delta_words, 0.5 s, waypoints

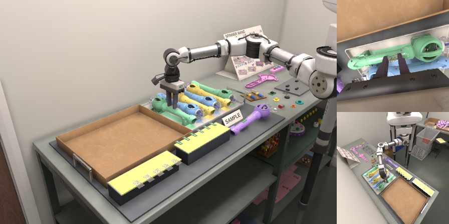R 15 584 1200, 1 100 0, -68 1 73, 26. Base. Camera 663, 0 46 89, 100 0 0

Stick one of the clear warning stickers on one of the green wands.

R down 6 tipnear 1 tipright 1 B500500500
